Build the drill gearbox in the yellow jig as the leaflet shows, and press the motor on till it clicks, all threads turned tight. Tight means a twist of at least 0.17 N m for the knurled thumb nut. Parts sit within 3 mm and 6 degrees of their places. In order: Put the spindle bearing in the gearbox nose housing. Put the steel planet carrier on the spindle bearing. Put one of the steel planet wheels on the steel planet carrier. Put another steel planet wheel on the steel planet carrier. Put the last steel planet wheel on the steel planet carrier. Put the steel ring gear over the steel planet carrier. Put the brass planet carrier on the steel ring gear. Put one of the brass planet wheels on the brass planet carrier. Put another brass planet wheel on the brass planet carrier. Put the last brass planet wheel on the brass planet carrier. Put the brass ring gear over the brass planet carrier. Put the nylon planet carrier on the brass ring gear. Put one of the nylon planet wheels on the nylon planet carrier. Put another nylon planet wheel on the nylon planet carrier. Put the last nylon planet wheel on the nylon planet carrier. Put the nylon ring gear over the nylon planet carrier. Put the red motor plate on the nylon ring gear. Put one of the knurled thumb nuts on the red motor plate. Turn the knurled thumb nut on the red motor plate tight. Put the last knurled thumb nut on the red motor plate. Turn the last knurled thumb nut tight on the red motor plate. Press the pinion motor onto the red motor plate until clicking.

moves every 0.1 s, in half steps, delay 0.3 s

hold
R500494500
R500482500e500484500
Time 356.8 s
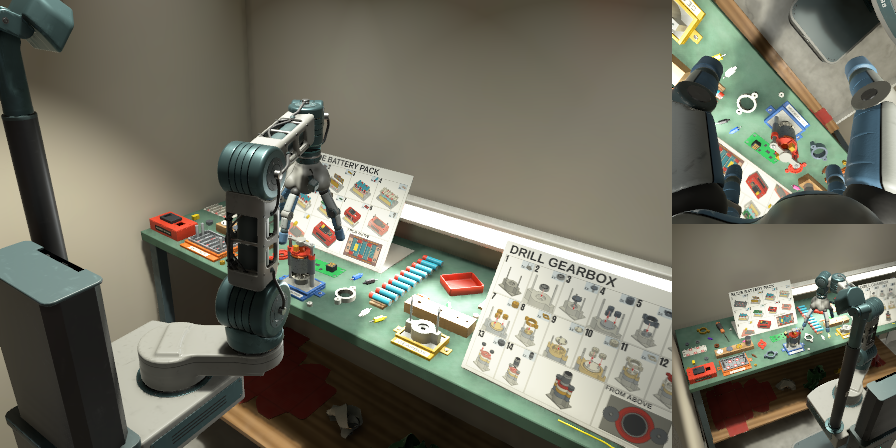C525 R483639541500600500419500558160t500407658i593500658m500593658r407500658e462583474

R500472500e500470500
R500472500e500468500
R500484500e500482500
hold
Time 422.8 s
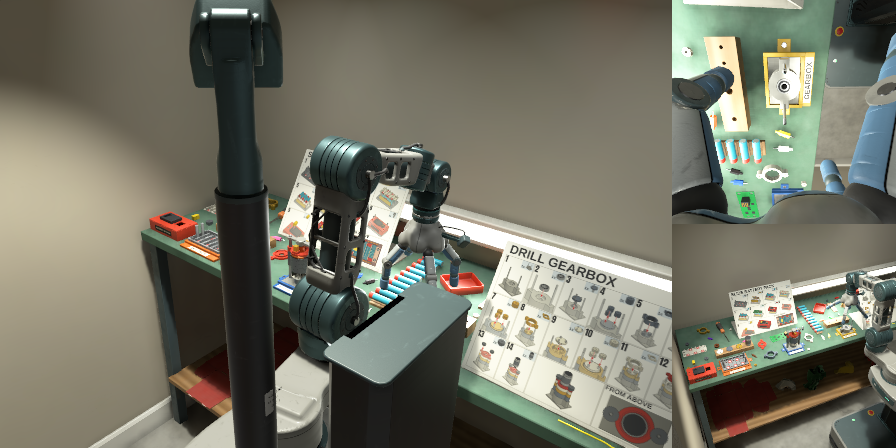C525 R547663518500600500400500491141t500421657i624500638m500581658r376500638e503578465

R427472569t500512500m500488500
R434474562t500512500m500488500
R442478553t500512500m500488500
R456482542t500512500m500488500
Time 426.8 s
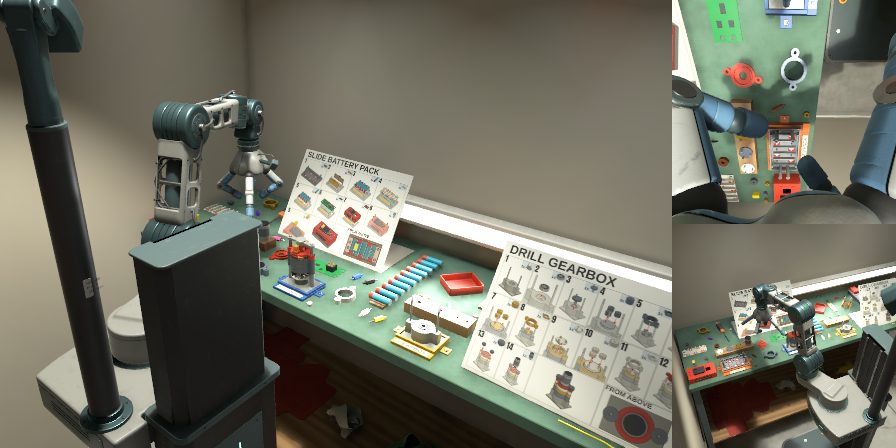C525 R440652607500600500401500489046t500468628i624500638m500532627r376500638e415580540

R479530544500494500500
R476536554500492500500
R470544565500490500500
R466552573502490500500
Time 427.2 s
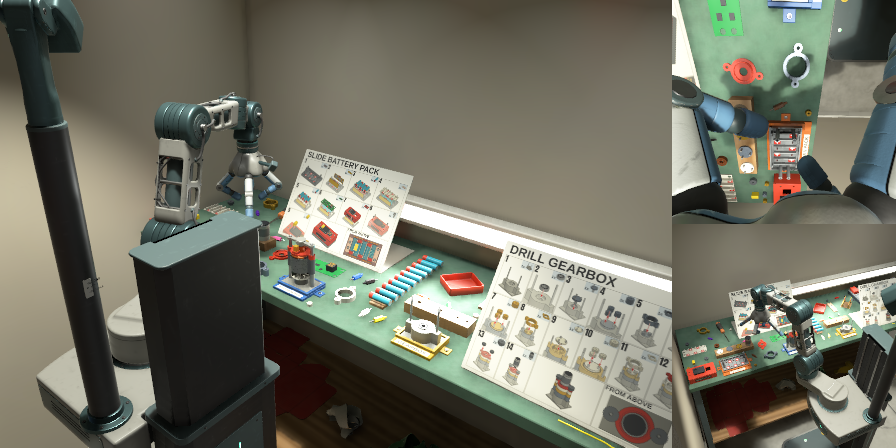C525 R438655610500600499401500487046t500468628i624500638m500532627r376500638e415580542

R465554579502490500500
R465552579502488500500
R465552579502488500500
R465550579502488500500
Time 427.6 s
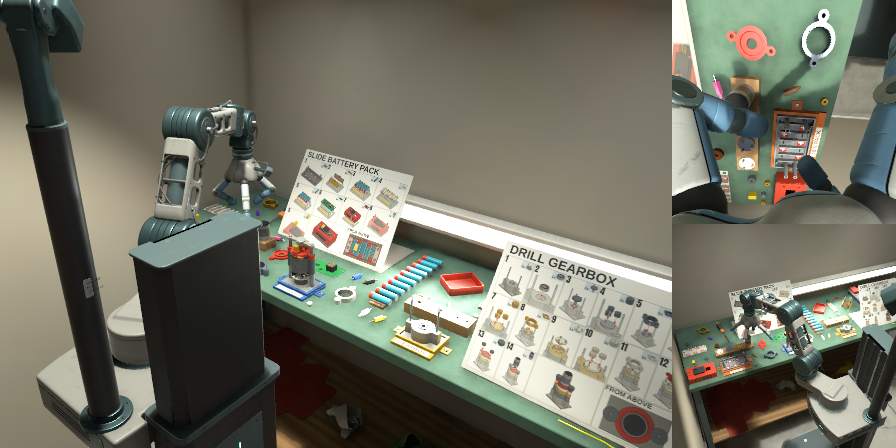C525 R433663622500600499402499481046t500468628i624500638m500532627r376500638e415585554

R467548577502490500500
R469544573502490498500
R472536565502490498500
R478528554502492500500
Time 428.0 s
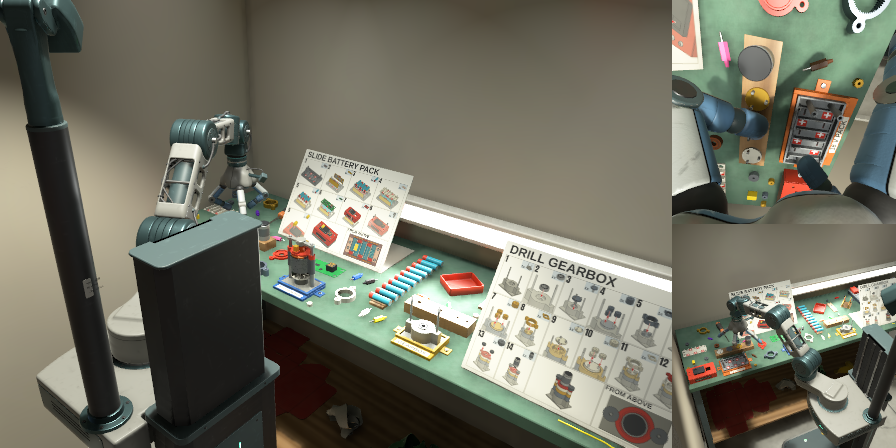C525 R425675640499600499404499472046t500468628i624500638m500532627r376500638e413596569

R487520541502494500500
R491514529502496500500
R494506517
hold
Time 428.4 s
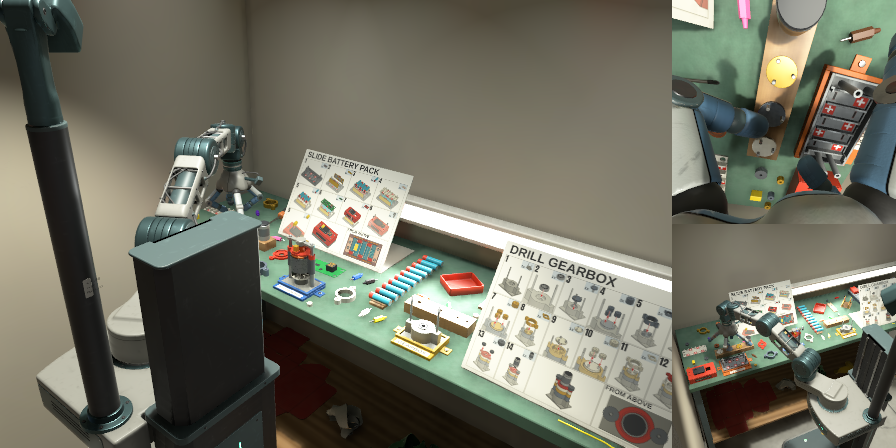C525 R419683653500600499406499466046t500468628i624500638m500532627r376500638e411611581

hold
R500500500
hold
R502508498
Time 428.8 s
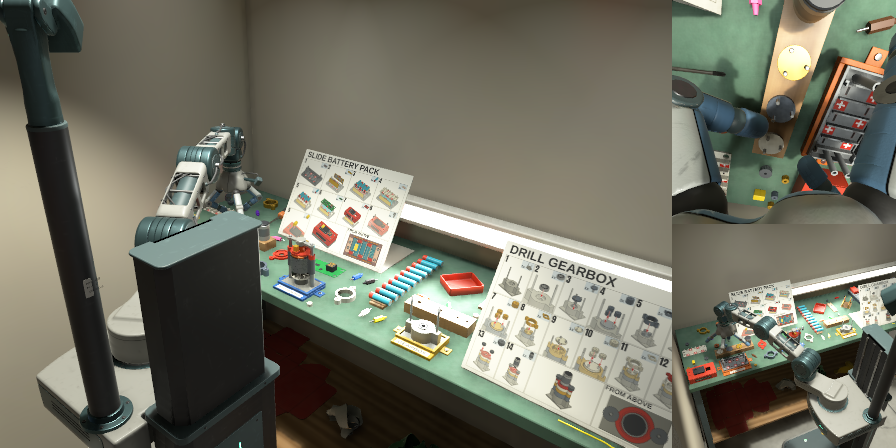C525 R419684656500600499406500465046t500468628i624500638m500532627r376500638e410617585

R510522497
R515540496502498500500
R513560495
R508558497
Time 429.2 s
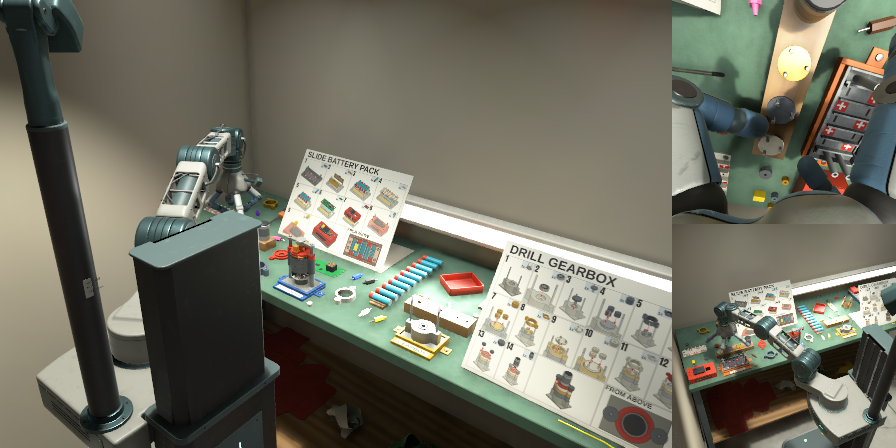C525 R419685656500600500406500465046t500468628i624500638m500532627r376500638e411617585

R504542498
R502522500
R500512500
hold
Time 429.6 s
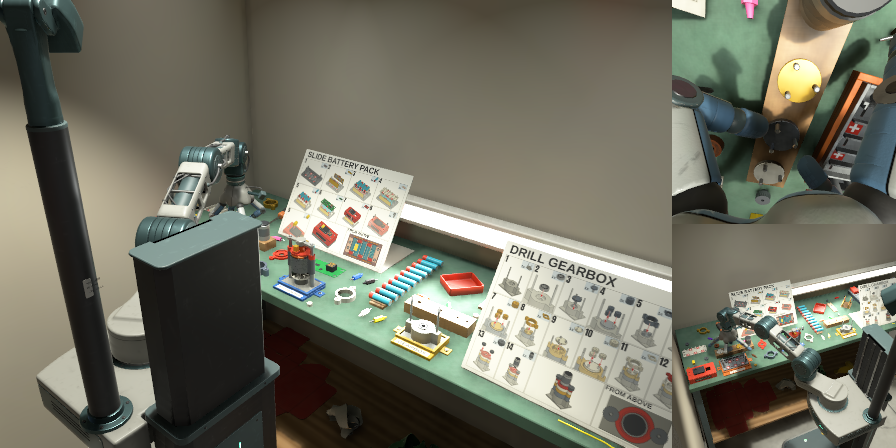C525 R421696655500600500407500464046t500468628i624500638m500532627r376500638e412618585

R500502500
hold
R500500500
hold
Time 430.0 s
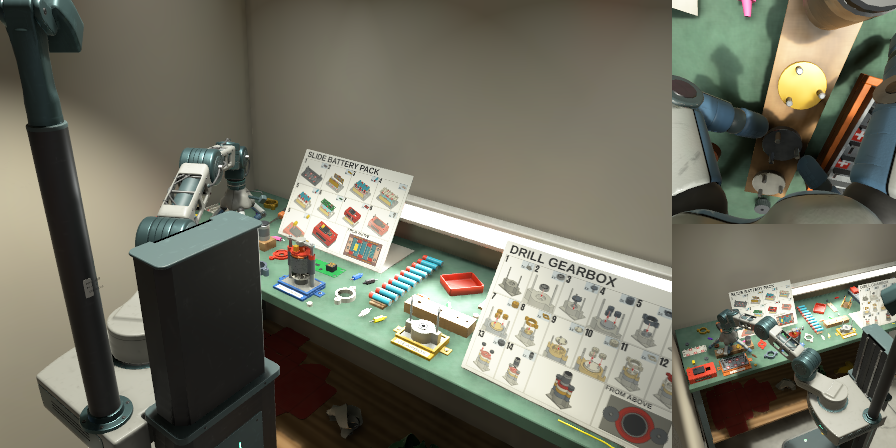C525 R421699655500600500407500464046t500468628i624500638m500532627r376500638e412619585

Rt500505499m500495500
hold
Rt500505500m500495500
Rt500505500m500495500
Rt500505500m500495500
Rt500505500m500495500
Rt500500499m500499499
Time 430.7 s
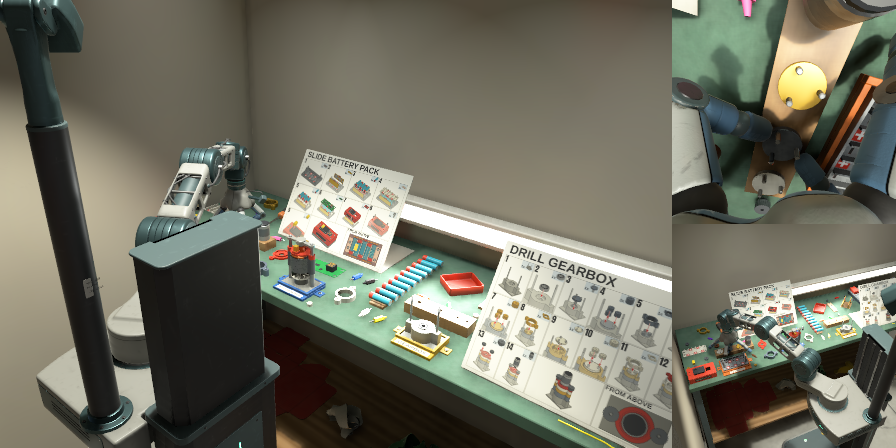C525 R421699655500600500407500464037t500473627i624500638m500528627r376500638e412619585

Rt500501498i497500503m500497497r505500504
Ri494500505r507500506
R500496500t500502499i493500506m500497498
R500488500i493500505r507500505
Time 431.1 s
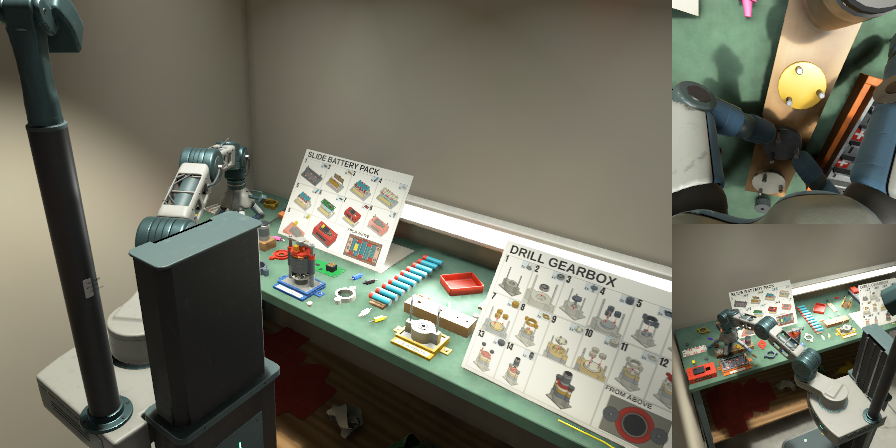C525 R421698655500600501407500464029t500477628i624500638m500525628r376500638e412618585

R500480500i493500505r507500505
R500476498i493500505r507500505
R500472500i494500504r507500505
R500468500i494500504r507500504
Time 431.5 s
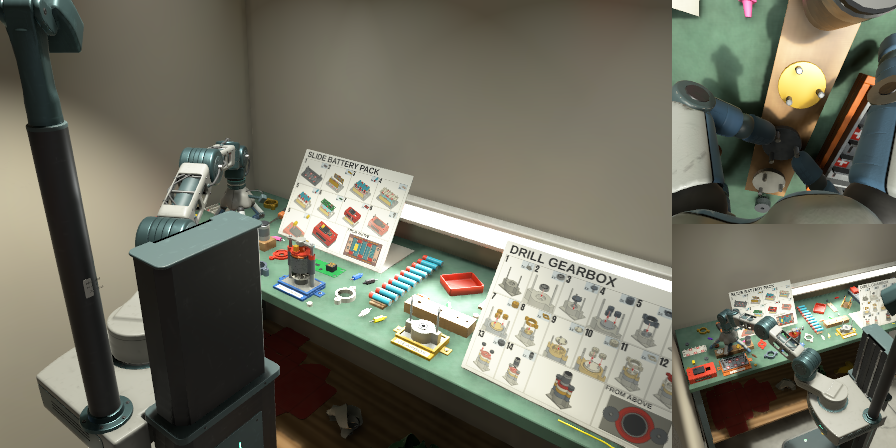C525 R421698655500600500407500464029t500476627i617500644m500524627r383500644e412618585

R500464500i494500504r507500504
R500462500i495500503r506500503
R500464500i495500503
R500466500
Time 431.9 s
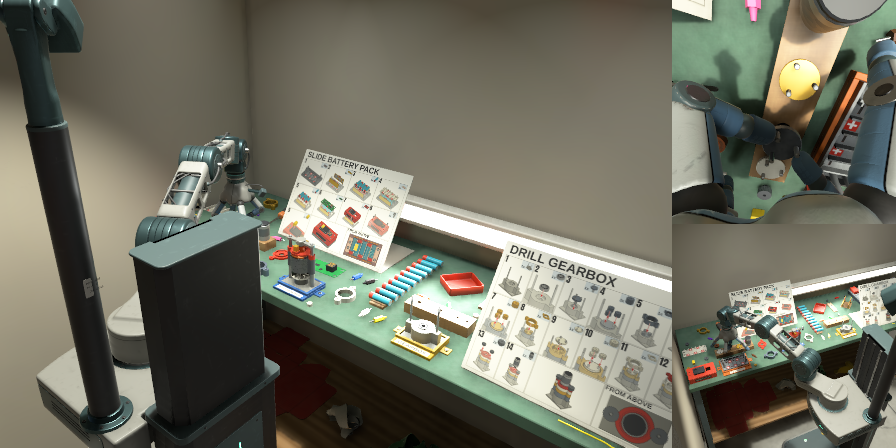C525 R421692655500600500407500464029t500477627i610500649m500524627r392500650e412617584

R500478498
hold
hold
hold
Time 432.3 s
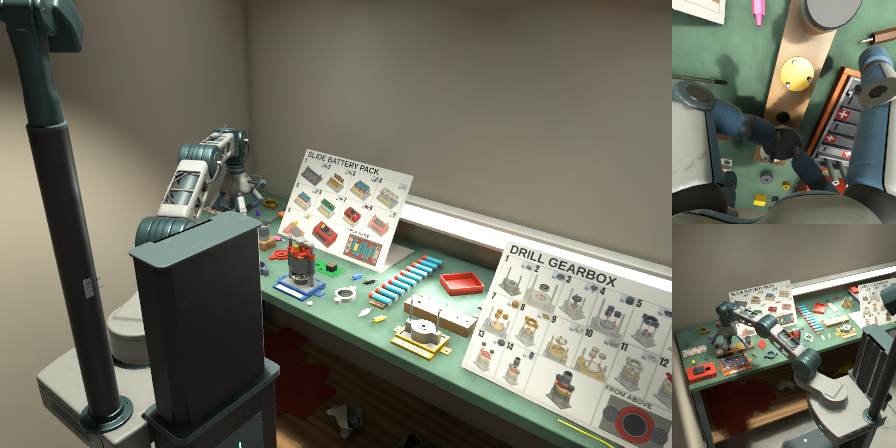C525 R421685655500600501407500464029t500477627i604500652m500524627r397500653e412615584

R506492487500508500500
R513484471500516500500
R525472457500526500500
R532466445500534500500
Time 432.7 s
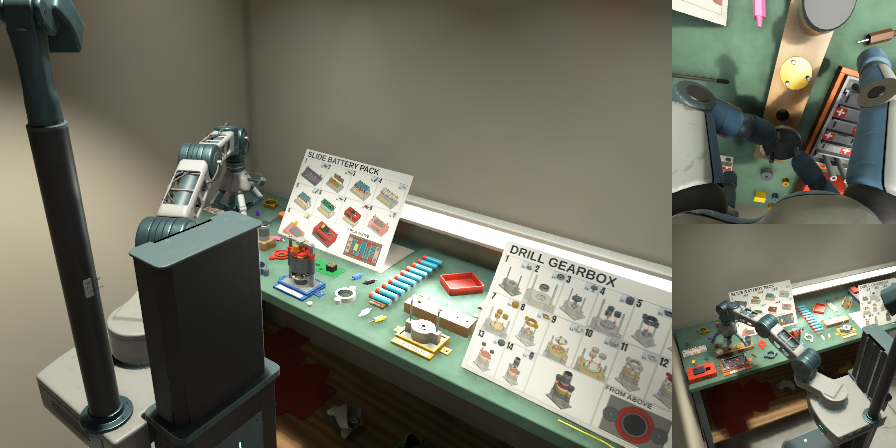C525 R421684655500600500407500464029t500477627i603500653m500524627r397500653e412615583

R538458436500542500500
R542450428498546500500
R546444429498548500500
R548442431498548500500
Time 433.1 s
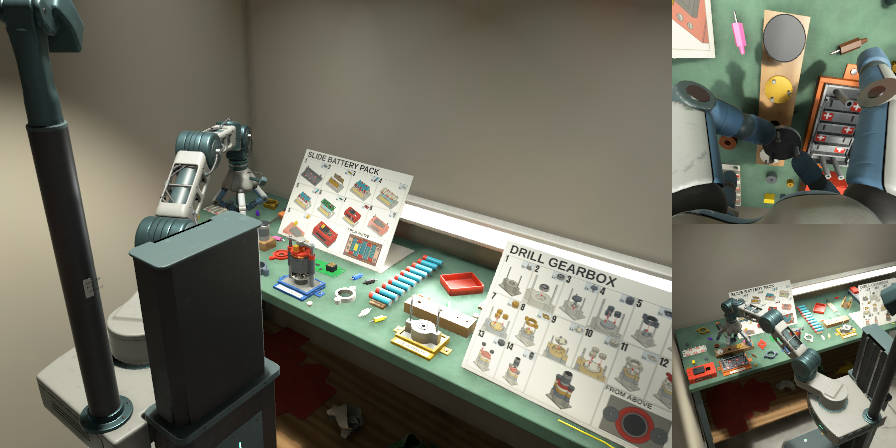C525 R426679647500600501402500481029t500477627i603500653m500524627r397500653e413604576

R546440435498546500500
R541440442498544500500
R535446456498540500500
R528452467498532502500
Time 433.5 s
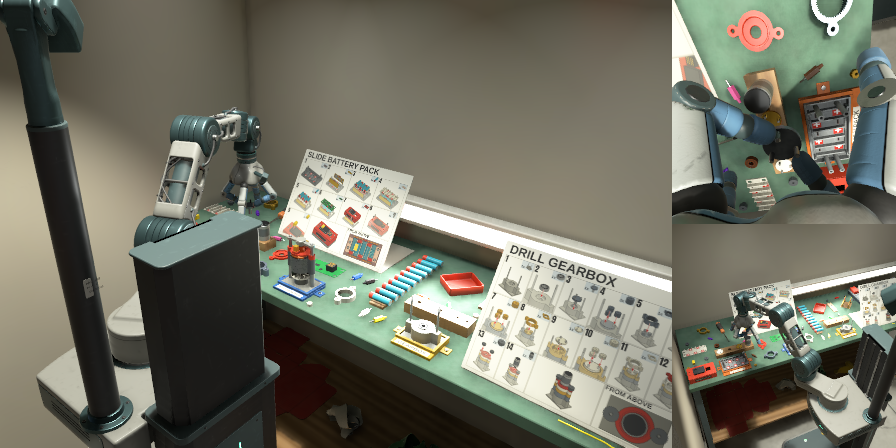C525 R434670634500600501401500511029t500477627i603500653m500524627r397500653e415592564

R521462478498524502500
R514470485500516500500
R505484494500510500500
R500494498
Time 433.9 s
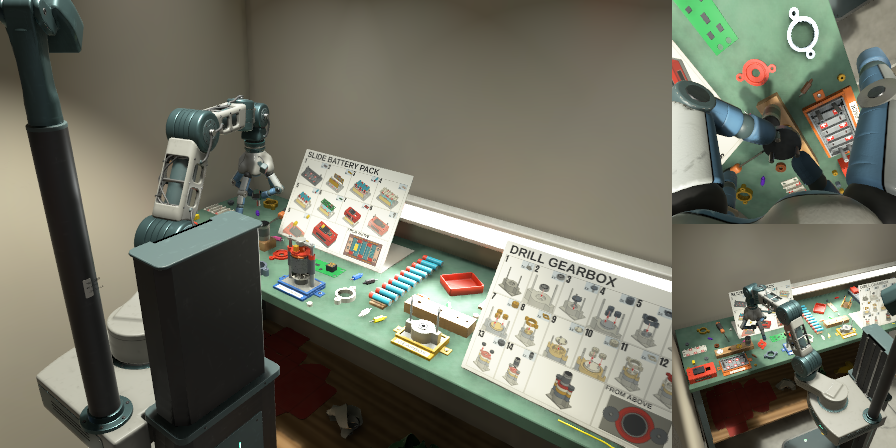C525 R443657623500600500410500543029t500477627i603500653m500524627r397500653e417587555

hold
hold
B498500500
B493500500
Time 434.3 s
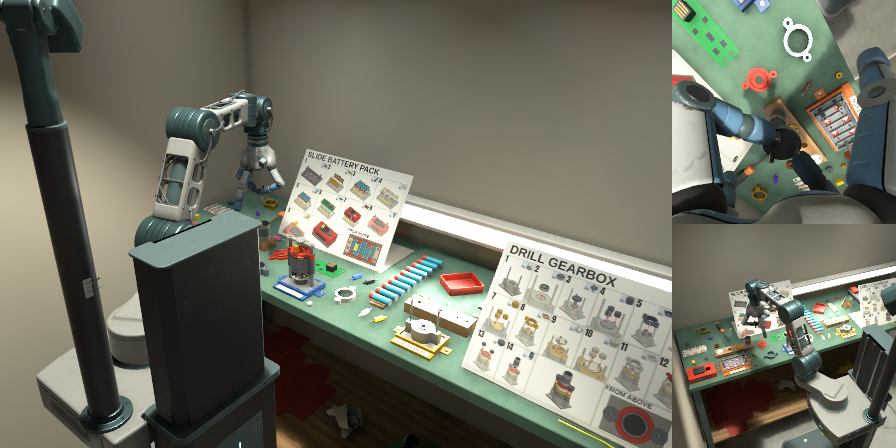C525 R445653621500600500414499550029t500477627i603500653m500524627r397500653e417586554

B486500500
R502498498 B478500499
B470500499
B462500499
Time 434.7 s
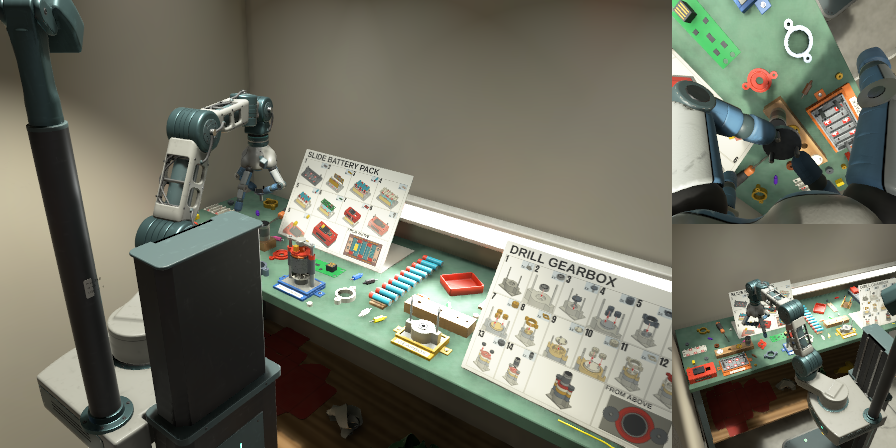C525 R445653620500600500413500550029t500477627i603500653m500524627r397500653e418586553

B456500499
B451500499
B446500499
B441500498
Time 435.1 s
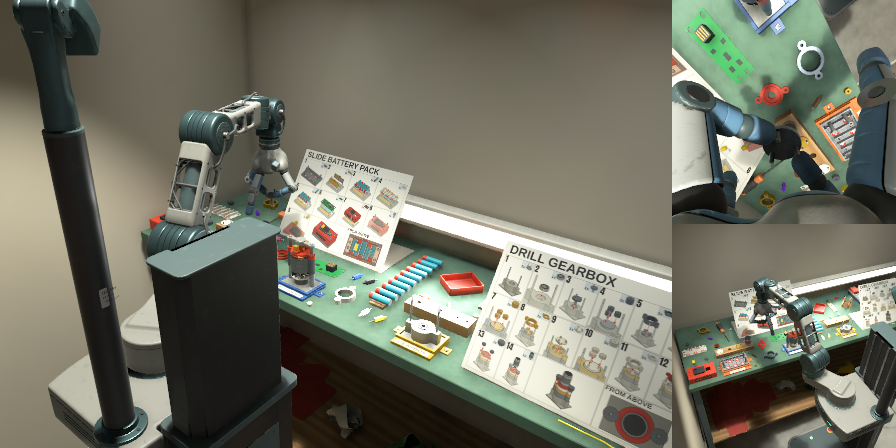C525 R456653612500600500414500550029t500477627i603500653m500524627r397500653e428586545

B436500498
B433500498
B432500499
B430500499
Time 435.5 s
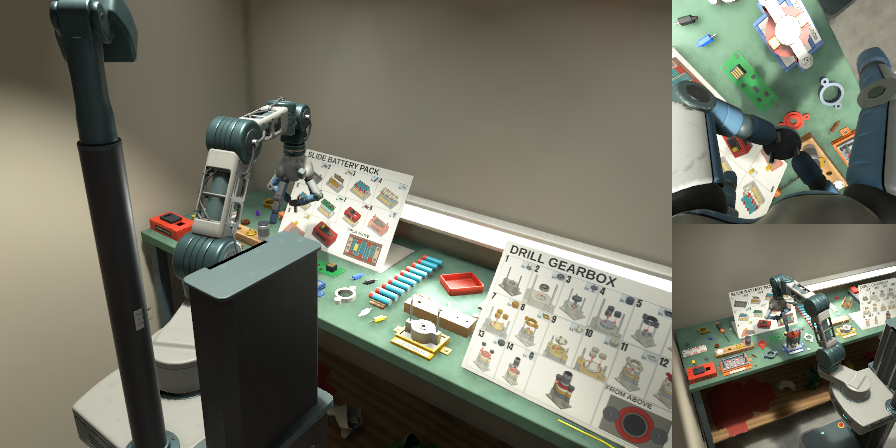C525 R475653597500600500414500551029t500477627i603500653m500524627r397500653e447586531

B429500498
B430500498
B432500498
B434500499
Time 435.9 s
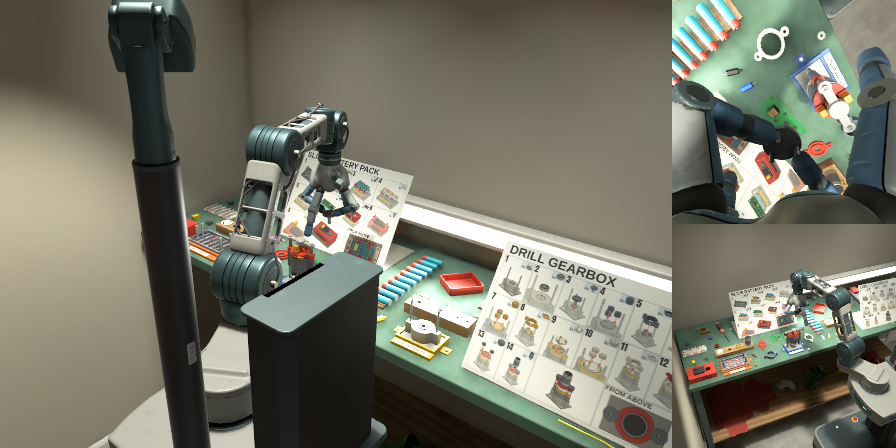C525 R499653578500600500414500551029t500477627i603500653m500524627r397500653e471586512

B436500499
B440500499
B444500499
B450500499
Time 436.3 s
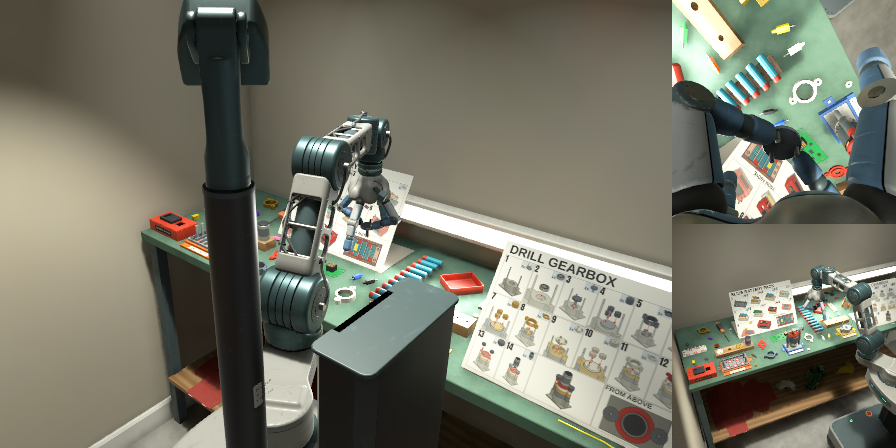C525 R523653559500600500414499551029t500477627i603500653m500524627r397500653e495586493

B456500499
B462500499
B469500499
B476500499
